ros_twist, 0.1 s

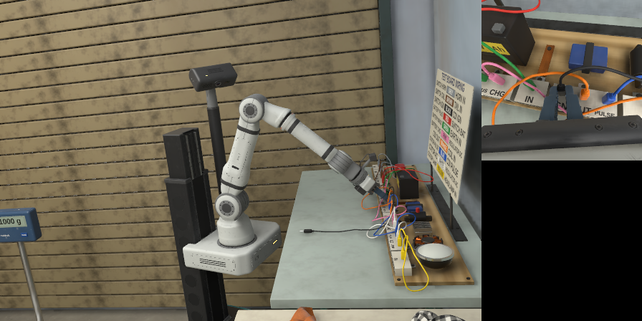R 626 174 880, 58 42 -70, 58 -81 0, 11. Base. Camera 1146 -1566 1534, -53 81 -25, 85 51 -12

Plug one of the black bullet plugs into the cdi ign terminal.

twist: {linear: {x: 0.000, y: 0.000, z: 0.000}, angular: {x: 0.00, y: 0.00, z: 0.00}}
gripper: {position: 0.000}
cmd_vel: {linear: {x: 0.000, y: 0.000}, angular: {z: 0.00}}
